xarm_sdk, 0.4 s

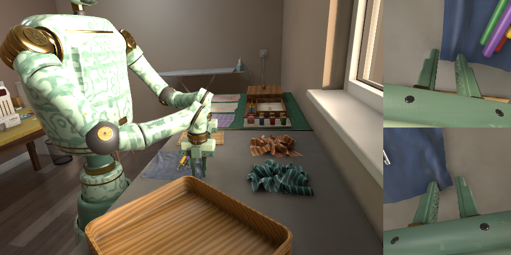R 455 -61 24, -3 -1 -100, 100 6 -3, 24. L 425 148 28, -3 0 -100, -100 -9 3, 24. Base. Camera 670 -792 454, -28 90 -33, 96 27 -8
right.set_servo_cartesian([454.8, -60.7, 23.6, -178.3, 0.2, 93.3])
right.set_gripper_position(188)
left.set_servo_cartesian([425.4, 148.0, 27.7, 178.1, 0.4, -84.7])
left.set_gripper_position(185)
base.move(0.0, 0.0, 0.0)

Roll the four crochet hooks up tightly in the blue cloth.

right.set_servo_cartesian([454.1, -60.5, 16.1, -178.4, 0.2, 93.3])
left.set_servo_cartesian([427.0, 147.6, 16.6, 178.3, 0.3, -84.8])
base.move(0.1, -0.1, 0.0)
